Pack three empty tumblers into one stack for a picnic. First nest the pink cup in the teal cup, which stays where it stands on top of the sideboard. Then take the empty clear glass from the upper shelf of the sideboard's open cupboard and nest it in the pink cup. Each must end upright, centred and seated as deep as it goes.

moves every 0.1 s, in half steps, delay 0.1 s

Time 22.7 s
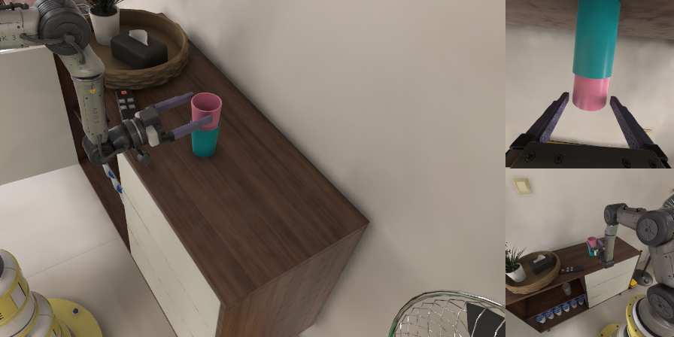C547 R487663448584493554446500584080e432594411

R420492472481496528500
R407498480481494530500
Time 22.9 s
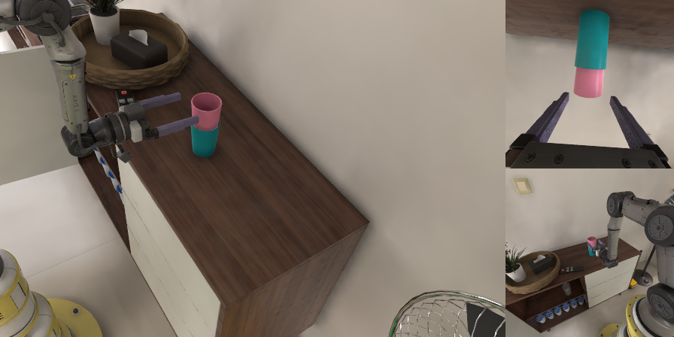C547 R479662444583507556444500583080e426585409

R398502488481490530500
R397504490481488528500
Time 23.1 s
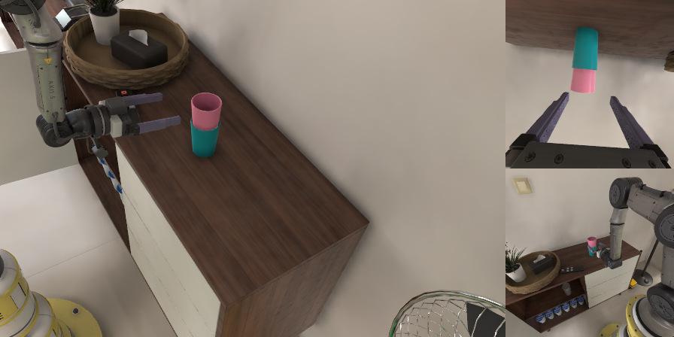C547 R465662442578523558441500580080e418577407

R395506492480486526500
R395512494480484526500
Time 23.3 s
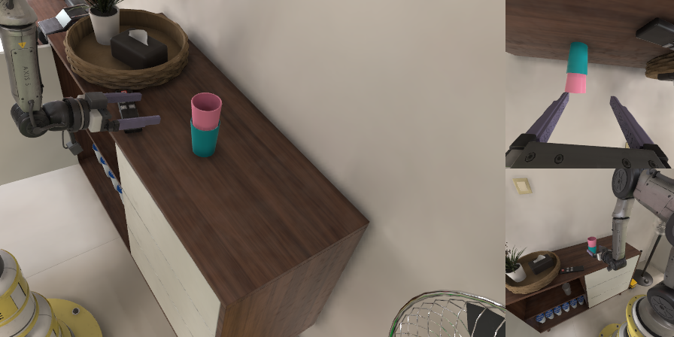C547 R456663441574532559438500578080e411570405

R398520496480482524500
R399536502480482522500e440478492
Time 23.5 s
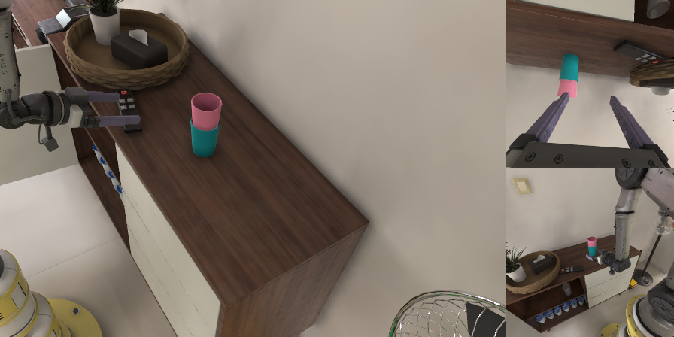C547 R442666440565546561431500573080e404565404

R402554511481480520500e448502507
R416572519484480515500
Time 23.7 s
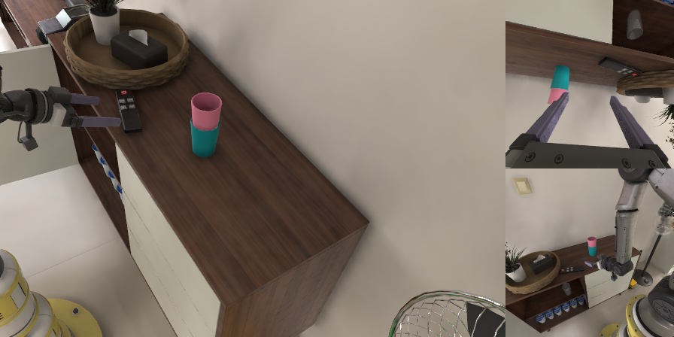C547 R433671441559553562427500569080e398565405

R433586524488484510500
R452594529493488507500
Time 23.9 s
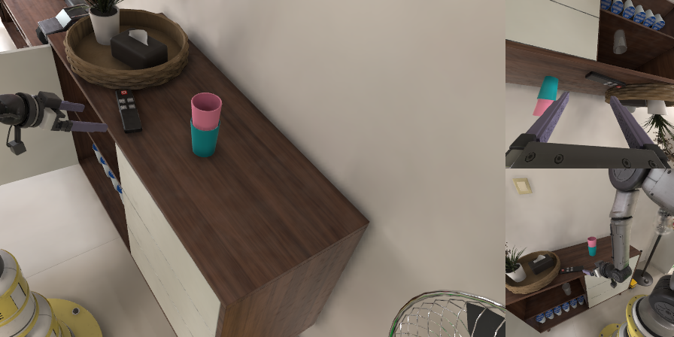C547 R424683445552559562423501563080e398571413

R465598533497490505500
R471602534498490502500
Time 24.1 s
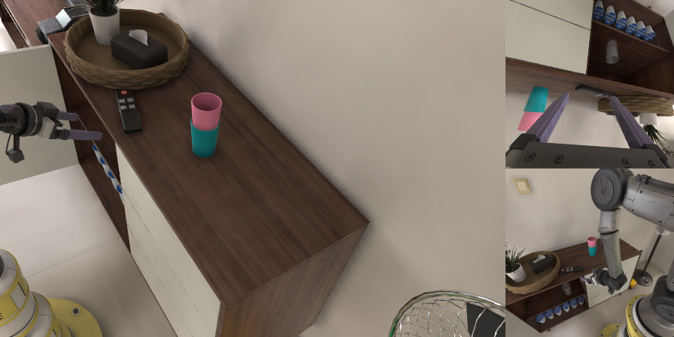C547 R422691447549560563421500561080e398582422

R474602535500492502500
R474600535498494502500
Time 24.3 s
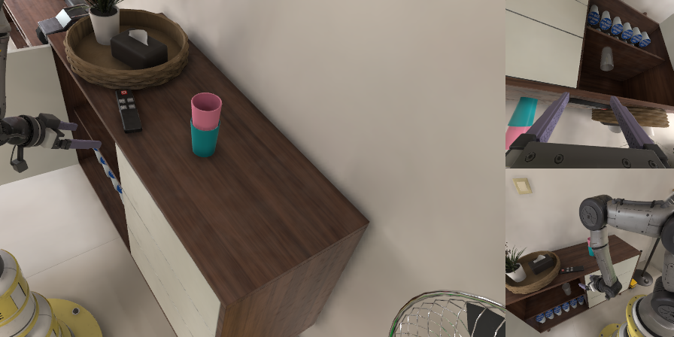C547 R419703451547560565419500559080e398595429

R473600533498494500500
R475600533498494500500
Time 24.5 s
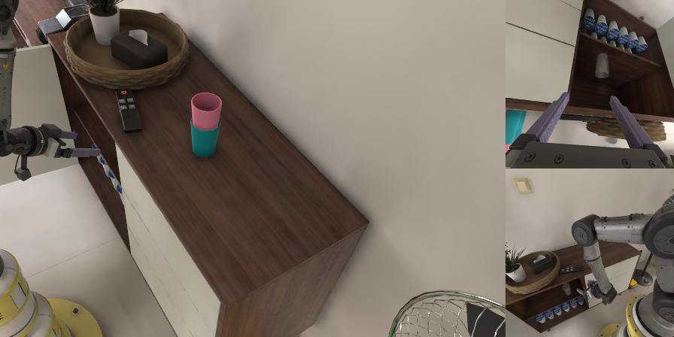C547 R415717456545560566418500557080e395607435

R478600536498494502500
R483598544498494502500
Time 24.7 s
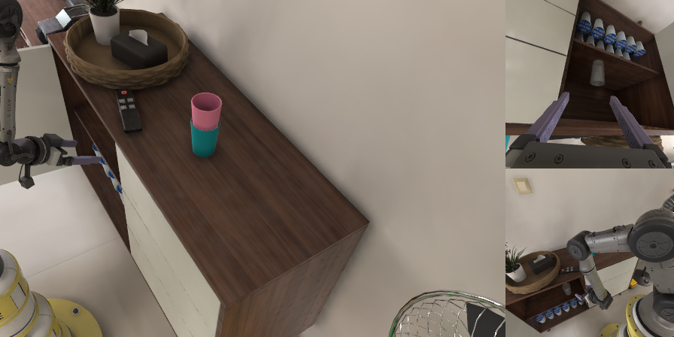C547 R414725459544561566417500555080e392617439

R493590554
R512576569498496500500
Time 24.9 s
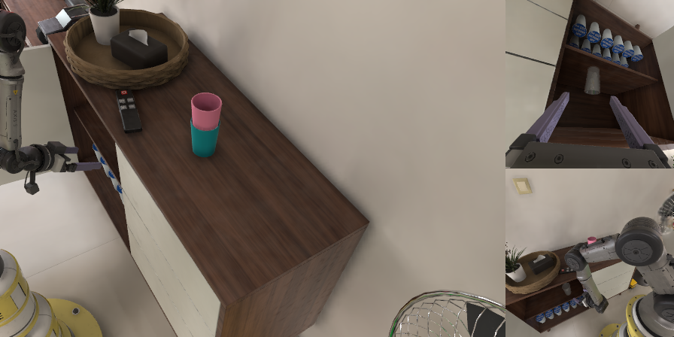C547 R413735465543561567416500554080e391627442

R529562580
R541544582
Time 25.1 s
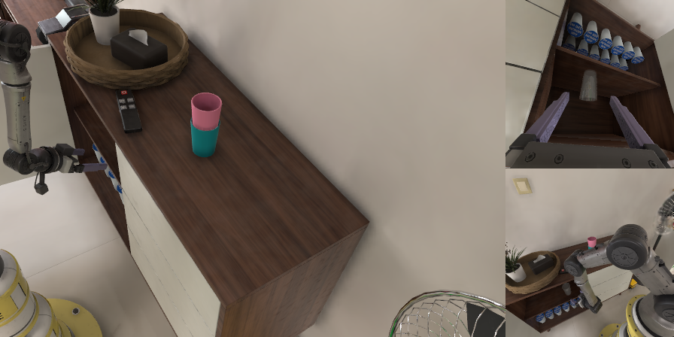C547 R416743474542561567415501553080e393632444

R547528579
R540516564
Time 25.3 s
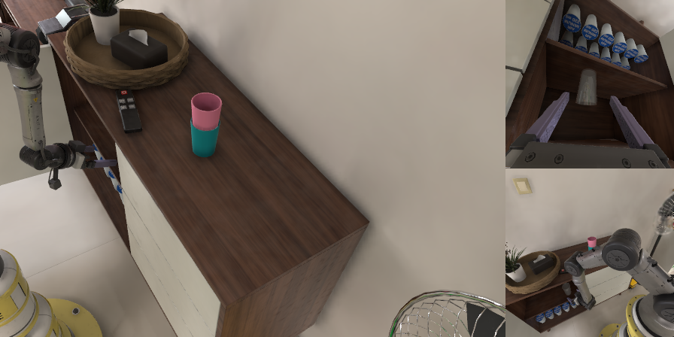C547 R421746483542561567415500553080e396635445

R528510546
R517506525
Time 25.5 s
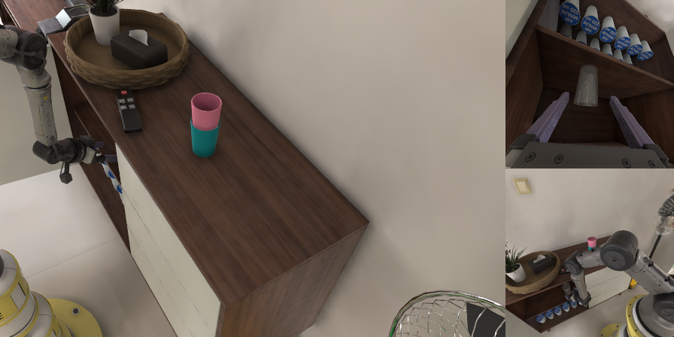C547 R424747488542561567415500553080e398636446

R506502511
hold
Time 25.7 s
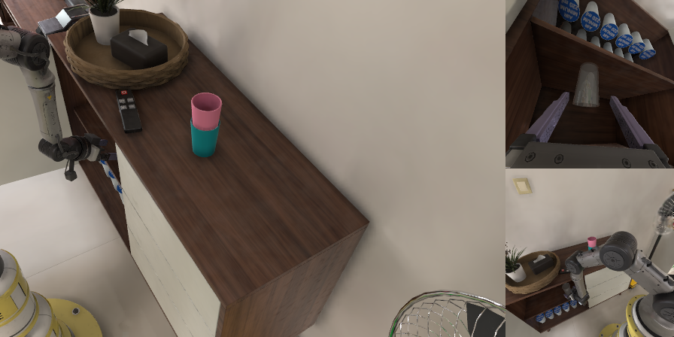C547 R425748490542562567415500553080e398636446

hold
hold
R512504508
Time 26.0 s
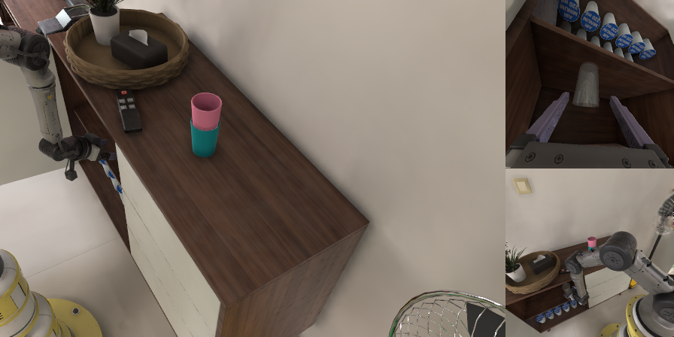C547 R425748490542562567415500553080e398636446

R522510518
R528514532
